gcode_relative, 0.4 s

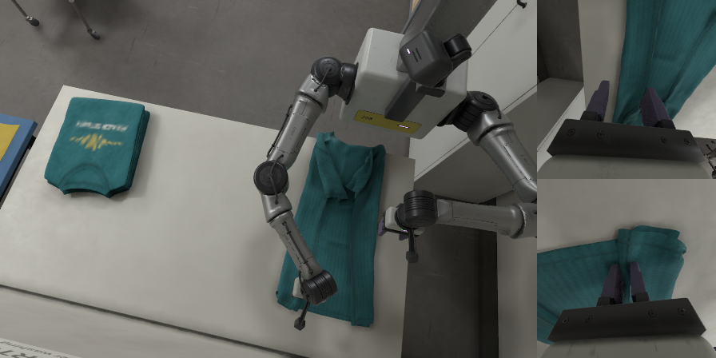R 679 -142 20, 9 -12 -99, 3 -99 13, 15. L 457 56 183, 13 0 -99, 3 -100 0, 50. Base. Camera 733 -280 1138, -33 -5 -94, -25 97 3

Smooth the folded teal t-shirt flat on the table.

T1 G91 G1 X-0.4 Y-0.9 Z0.2 A0.0 B0.0 C0.0 S10.4
